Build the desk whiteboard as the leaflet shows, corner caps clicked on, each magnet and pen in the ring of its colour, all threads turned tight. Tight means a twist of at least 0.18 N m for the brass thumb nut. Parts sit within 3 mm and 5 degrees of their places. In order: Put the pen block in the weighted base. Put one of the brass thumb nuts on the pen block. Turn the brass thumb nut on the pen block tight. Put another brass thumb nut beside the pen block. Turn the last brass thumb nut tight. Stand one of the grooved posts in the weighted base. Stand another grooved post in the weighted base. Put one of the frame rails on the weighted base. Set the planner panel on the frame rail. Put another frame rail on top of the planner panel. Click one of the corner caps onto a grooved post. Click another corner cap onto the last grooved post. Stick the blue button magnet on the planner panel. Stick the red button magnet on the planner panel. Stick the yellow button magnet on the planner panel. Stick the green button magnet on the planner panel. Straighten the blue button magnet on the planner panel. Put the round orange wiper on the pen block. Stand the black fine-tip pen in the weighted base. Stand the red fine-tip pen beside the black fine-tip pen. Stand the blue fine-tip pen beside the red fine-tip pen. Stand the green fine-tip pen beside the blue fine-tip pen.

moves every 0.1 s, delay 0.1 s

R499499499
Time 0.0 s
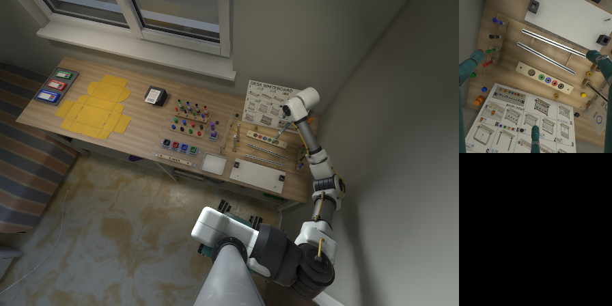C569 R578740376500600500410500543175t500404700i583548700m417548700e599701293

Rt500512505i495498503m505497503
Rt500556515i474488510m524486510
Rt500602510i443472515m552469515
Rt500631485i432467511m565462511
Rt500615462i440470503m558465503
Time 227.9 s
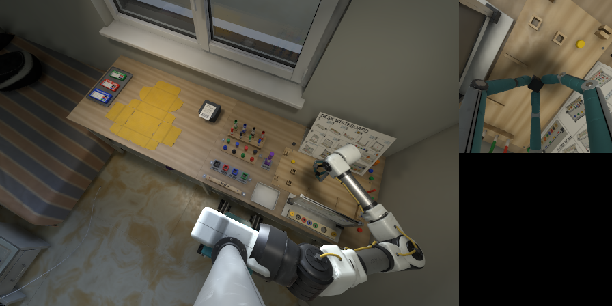C569 R621764323500600501541499591020t500486700i514509700m485509701e639683236

R534472436
R534472436
R535472436
R535472437
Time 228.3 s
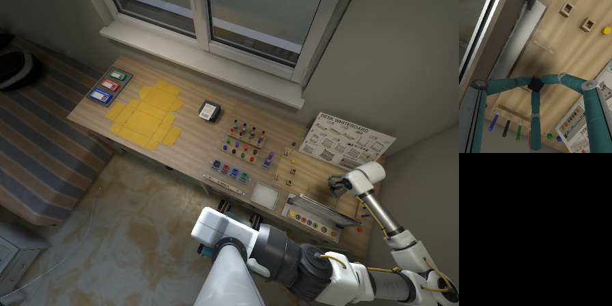C568 R633754302500600501541499591020t500486700i514509700m485509701e642669214

R536473437
R536474437
R536475437500501500500
R534478440e477454457
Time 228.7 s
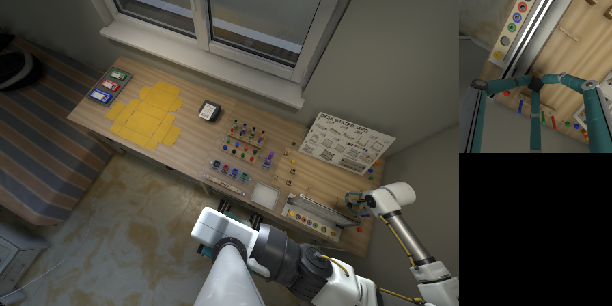C568 R647745278500600500541500591020t500486700i514509700m485509701e636646190

R529483449499502500500e479466464
R523490461
R513501476
R506510488500501500500
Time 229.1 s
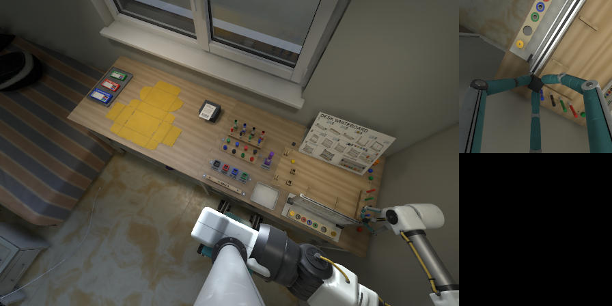C568 R657741263500600500543500590020t500486700i514509700m485509701e630636181

R500512496
R499509499
R499505500
R499503500
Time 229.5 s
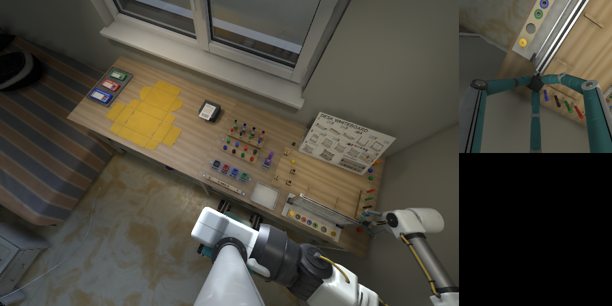C568 R657745262500600500544500590020t500486700i514509700m485509701e630636181

hold
hold
hold
R494502498502499492500
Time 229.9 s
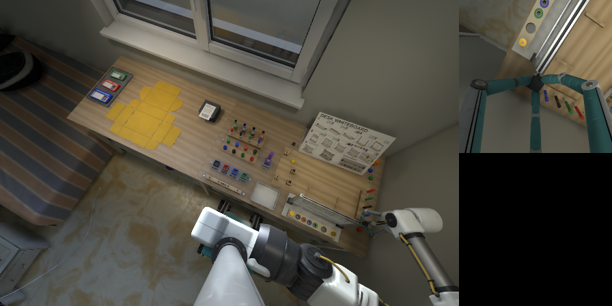C568 R657746262500600500544500590020t500486700i514509700m485509701e630637181

R491505497505498485500
R488507496507498480500
R488506496507499481500
R491506499505500487500
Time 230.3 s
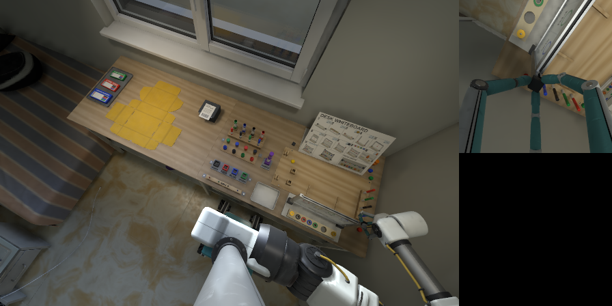C568 R656748261516599505541488590020t500486700i514509700m485509701e628633179

R495505500503500493500
R499503501
hold
R501500501
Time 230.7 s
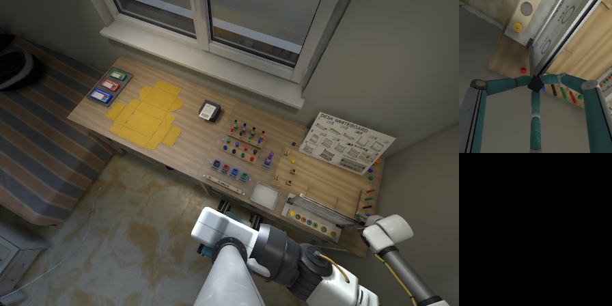C568 R655750261525597509540482590020t500486700i514509700m485509701e627632177

R503499501500500501500
R505499502499500505500
R506499502497500509500
R506500502495500513500
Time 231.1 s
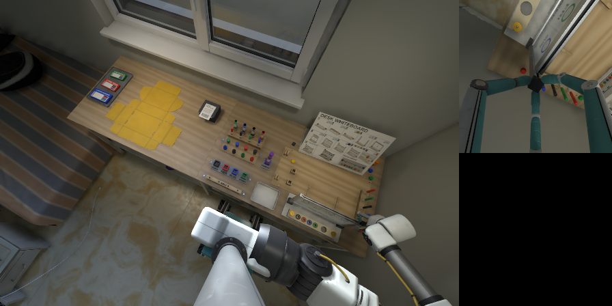C568 R657750262522597508540483590020t500486700i514509700m485509701e627632178

R505501503495500515500
R503501502495500514500
R500502502496500511500
R497502500
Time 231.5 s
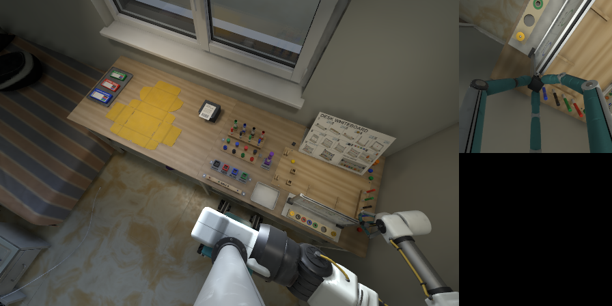C568 R658751262504600502542496591020t500486700i514509700m485509701e630636182

R496503499499500503500
hold
R497500499
hold
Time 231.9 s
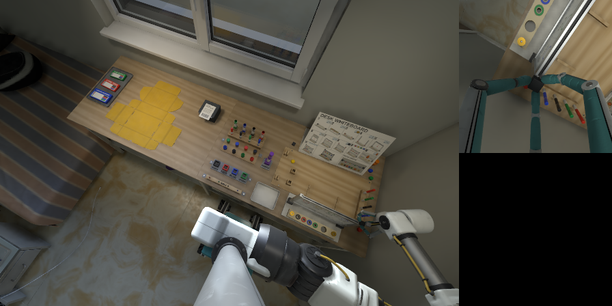C568 R657752262501600501542498591020t500486700i514509700m485509701e631637182

hold
Rt500499500i499499500m501499499
Rt500499500i500500501m500500501
Ri501500500m499501500
Rt500499500i501501500m499501500
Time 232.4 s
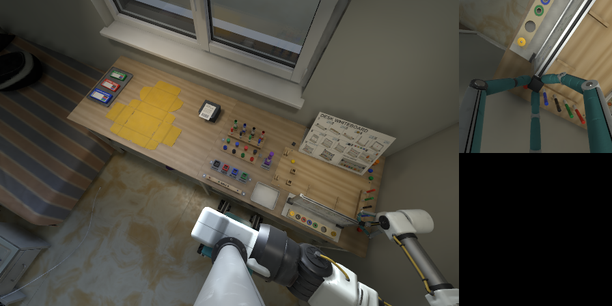C568 R657752262501600501542498591023t500484700i516510701m484509702e631637182

Rt500498500i501501499m499501499
Rt500497500i502502500m498501500
Rt500495499i504502499m497502499
Ri502501499m498501499
Rt500498500i500499500m500500499
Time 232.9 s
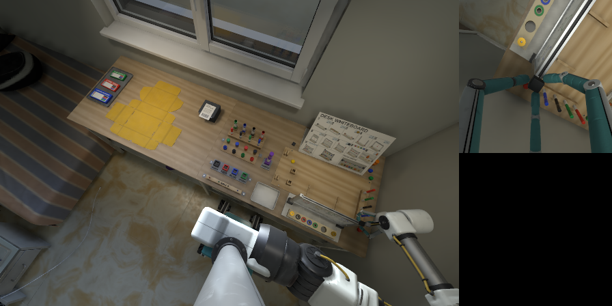C568 R657752262501600501542498591028t500481700i518511700m482511701e631637182

Ri499499500
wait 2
R499496500
R499493500
R499489500
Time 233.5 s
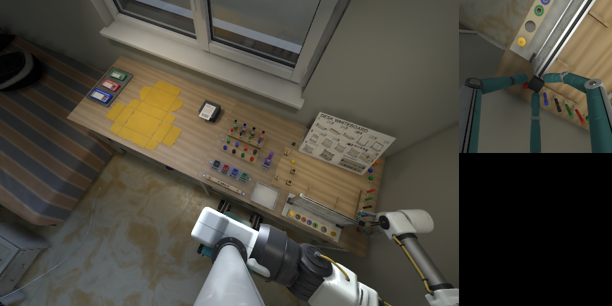C568 R657752262501600501542498591030t500479700i518511699m482511700e631637182

R499487500499500501500
R499488500499500502500
hold
hold
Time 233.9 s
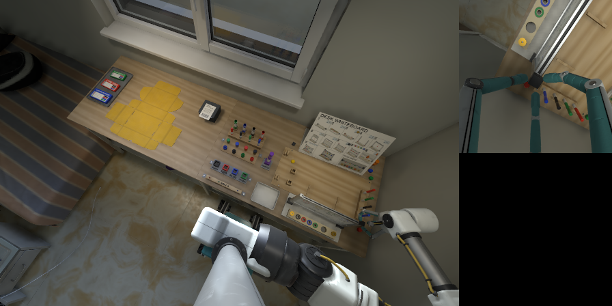C568 R657748262500600500542500591030t500479700i518511699m482511700e631637182

hold
Rt500503500i498499500m503498500
Rt500506500i496497500m505497500
Rm505497500
Rt500506500i496497500m505497500
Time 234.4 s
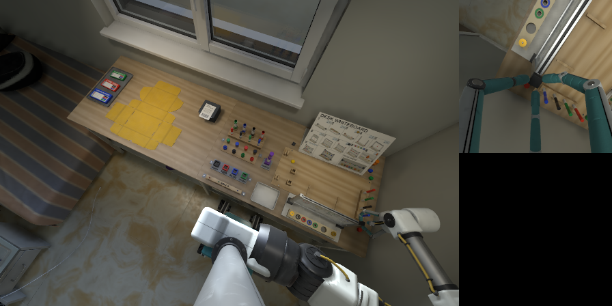C568 R657748262499600500542500591022t500483700i516509699m485509700e631637182

Rt500506500i496498500m505497500
Rt500506500i496498500m505497500
Rt500506500i496498500m505497500
Rt500506500i496498500m505497500
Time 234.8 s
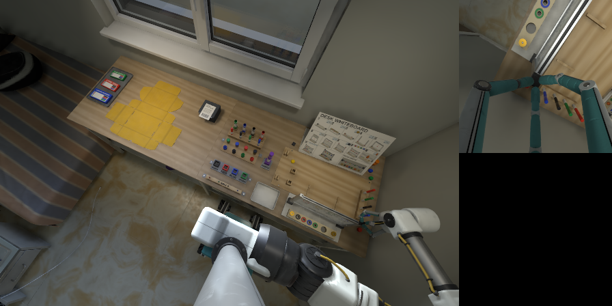C568 R657748262499600500542500591009t500491700i511506699m491505700e631637182

Rt500506500i496498500m505497500
Ri496498500m505497500
Ri496498500
R498501500i495497500
R498503500t500505498i497498498m505496497
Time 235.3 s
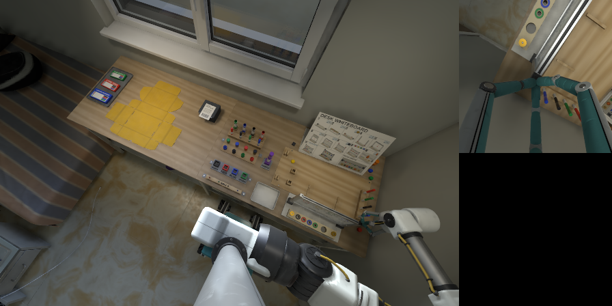C568 R657748262499600500542500591000t500495700i507504700m495504701e631637182

R498505500t500506497i495497497m508495496
R498506500i495497497
R498508500t500508497i492495497m510493496
R498511499t500512496i487492495m515491494
